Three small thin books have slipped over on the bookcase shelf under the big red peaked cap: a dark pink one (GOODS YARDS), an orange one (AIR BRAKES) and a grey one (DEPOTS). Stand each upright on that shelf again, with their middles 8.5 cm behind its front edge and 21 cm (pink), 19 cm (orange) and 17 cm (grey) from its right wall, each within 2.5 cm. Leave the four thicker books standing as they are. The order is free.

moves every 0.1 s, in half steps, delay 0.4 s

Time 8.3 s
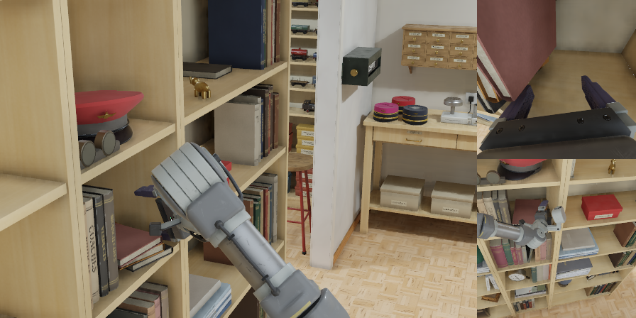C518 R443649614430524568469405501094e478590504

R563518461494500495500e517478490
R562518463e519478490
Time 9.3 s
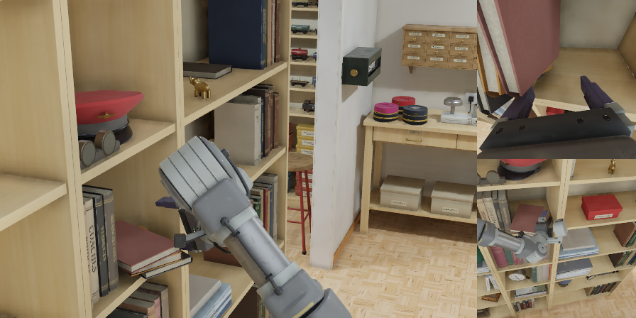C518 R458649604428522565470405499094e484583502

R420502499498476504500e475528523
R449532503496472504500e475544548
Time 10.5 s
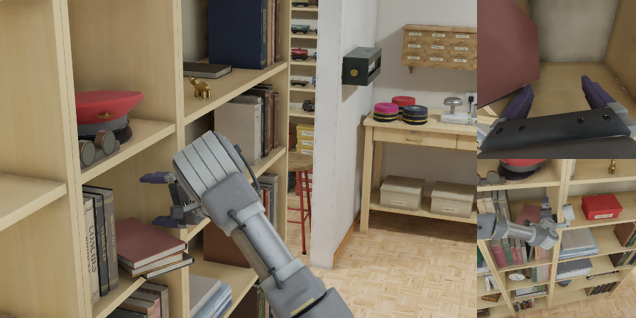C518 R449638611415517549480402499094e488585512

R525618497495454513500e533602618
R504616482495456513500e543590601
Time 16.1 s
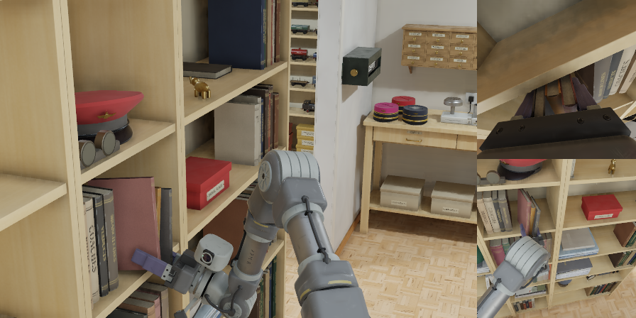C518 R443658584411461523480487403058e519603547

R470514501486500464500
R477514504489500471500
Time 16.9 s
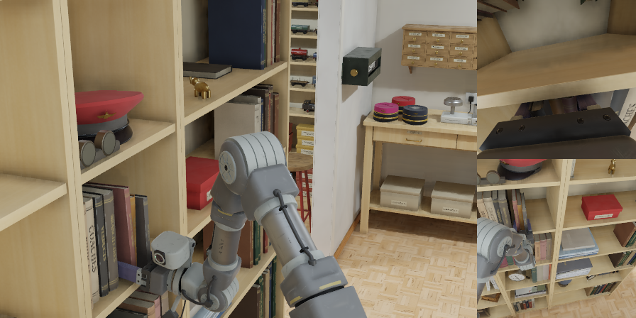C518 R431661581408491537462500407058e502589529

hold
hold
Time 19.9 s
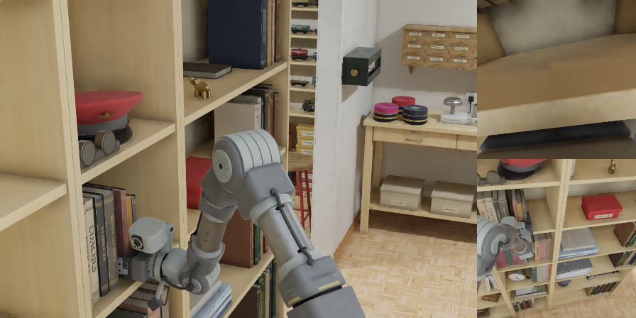C518 R422658585407496537463500407064e500588527

R594498464
R611498458
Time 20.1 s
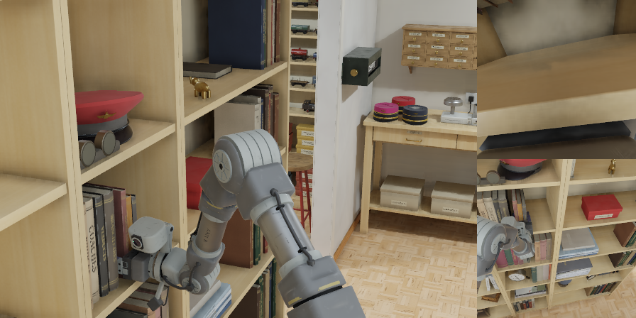C518 R422658585407496537463500407064e500588527

R616496454500500500500
R620490453
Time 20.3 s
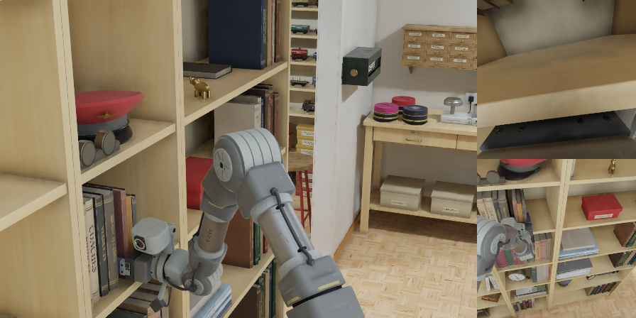C518 R426658584407496537463500407064e502587526

R622480451
R616468454
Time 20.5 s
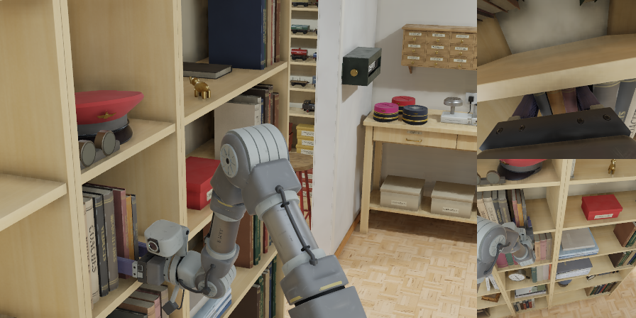C518 R432658581407496537463500407064e504586526

R601462461
R567468473
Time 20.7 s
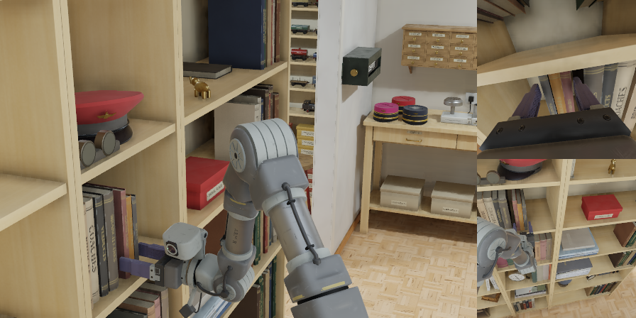C518 R444658577407496537463500407064e509582524

hold
hold
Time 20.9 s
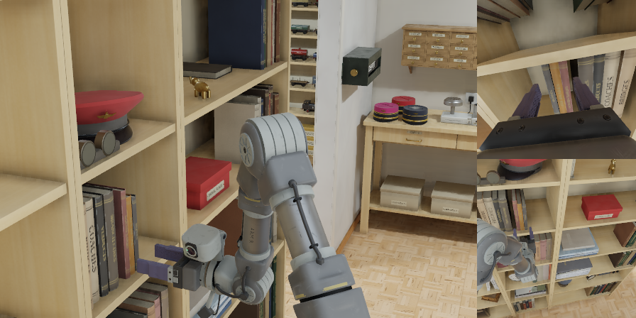C518 R454656573407496537462500407064e514579522

hold
hold
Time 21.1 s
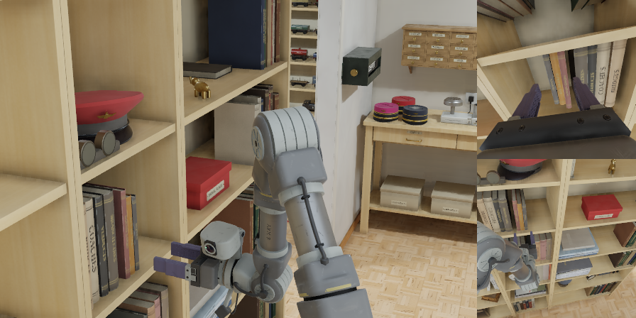C518 R460654570407496537463500407064e516577521

hold
hold
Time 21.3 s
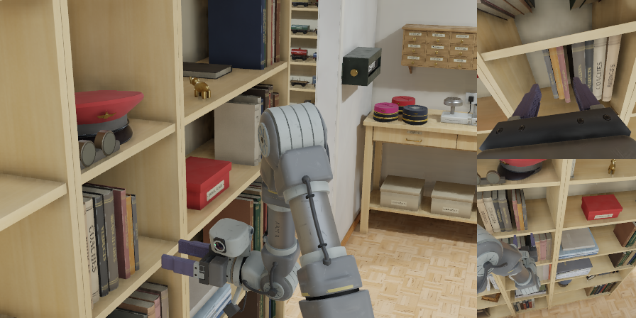C518 R462652569407496537463500407064e519575518

R500500498
hold
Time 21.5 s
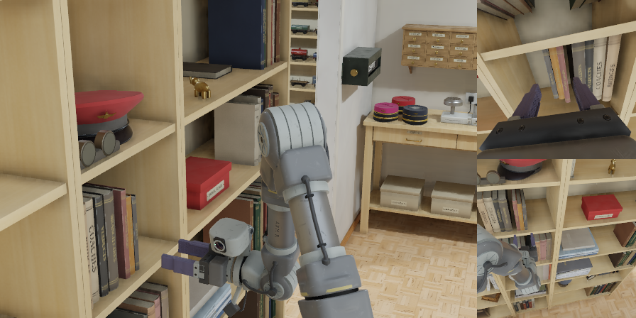C518 R462652569407496537463500407064e519575518

hold
hold
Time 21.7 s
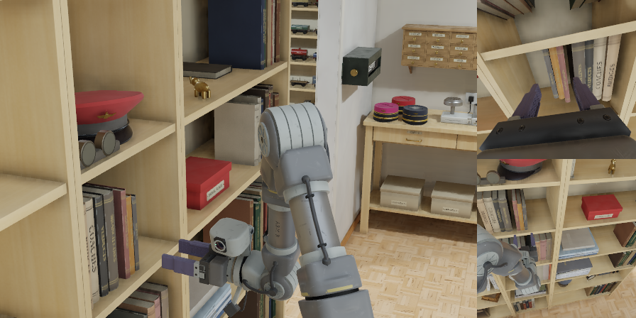C518 R462652569407496537463500407064e519575518

hold
hold
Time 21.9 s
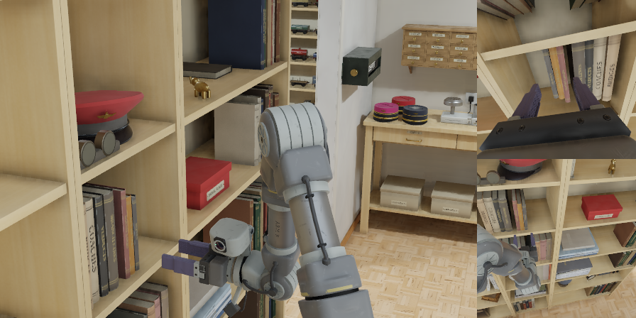C518 R462652569407496537463500407064e519575518

hold
hold
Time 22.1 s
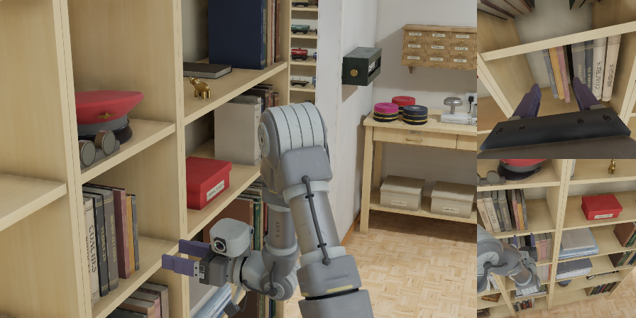C518 R462652569407496537463500407064e519575518

hold
hold
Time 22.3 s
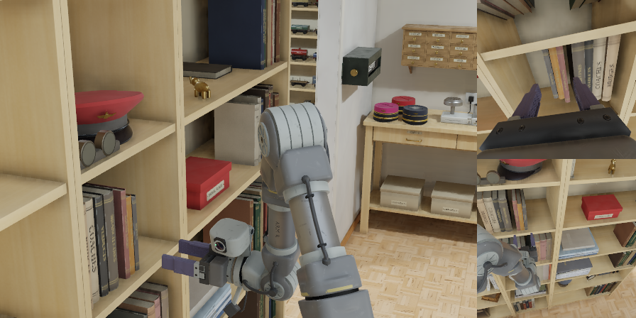C518 R462652569407496537463500407064e519575518

done
